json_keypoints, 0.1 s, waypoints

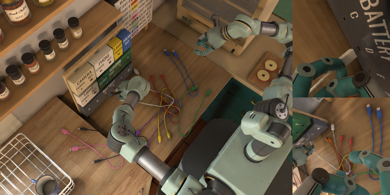R 461 -342 279, 58 28 -76, -69 -33 -65, 33, tips 0 28 102, 20 11 147, -20 11 147. L 650 -20 58, 51 -1 -86, 86 4 51, 13, tips 0 -28 101, 7 -3 145, -6 -3 144. Base. Camera 148 435 1333, 27 -36 -89, -77 -64 2
{"right": {"points": [390.7, -375.0, 370.3, 479.2, -332.8, 296.2, 442.4, -350.2, 261.6], "thumb": [0.0, 28.2, 101.8], "index": [19.8, 10.9, 146.7], "middle": [-20.5, 11.0, 146.6]}, "left": {"points": [588.4, -18.2, 160.7, 663.8, -18.9, 65.9, 635.9, -20.3, 49.3], "thumb": [0.0, -28.2, 101.0], "index": [7.1, -3.0, 144.6], "middle": [-6.1, -3.4, 144.4]}, "base": [0.0, 0.0, 0.000]}

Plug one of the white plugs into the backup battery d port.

{"right": {"points": [391.2, -374.7, 370.3, 479.4, -333.0, 295.8, 443.4, -350.0, 261.9], "thumb": [0.0, 28.1, 101.9], "index": [19.4, 11.2, 146.4], "middle": [-20.6, 10.8, 146.6]}, "left": {"points": [591.9, -21.4, 158.8, 662.3, -20.8, 61.1, 645.2, -21.6, 50.8], "thumb": [0.0, -28.1, 100.0], "index": [0.0, -2.7, 141.3], "middle": [1.5, -2.1, 140.4]}, "base": [0.0, 0.1, 0.001]}
